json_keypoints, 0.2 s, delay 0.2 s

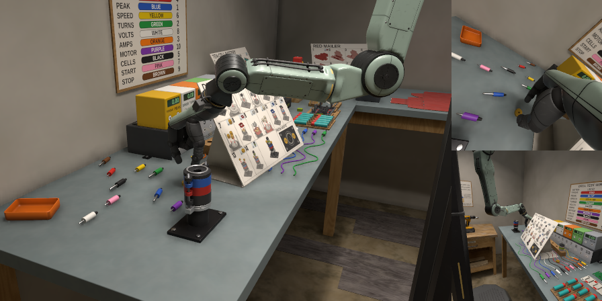R 576 137 82, 0 1 -100, 93 -37 0, 20, tips 20 29 149, 20 83 150, 8 52 89, -13 48 80. Base. Camera 226 1009 443, 26 -91 -34, -96 -28 1
{"arm": {"points": [576.1, 135.7, 202.2, 557.9, 144.1, 82.2, 594.8, 129.2, 82.2], "thumb": [19.9, 28.9, 148.6], "index": [20.2, 83.5, 149.9], "middle": [7.5, 52.2, 89.4], "ring": [-13.4, 48.4, 79.8]}, "base": [0.0, 0.0, 0.000]}

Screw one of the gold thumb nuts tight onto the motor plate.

{"arm": {"points": [581.8, 126.2, 187.5, 563.0, 133.6, 67.6, 600.3, 120.4, 67.5], "thumb": [19.9, 28.8, 148.6], "index": [19.5, 83.8, 149.9], "middle": [7.4, 52.2, 89.4], "ring": [-14.2, 48.3, 79.8]}}
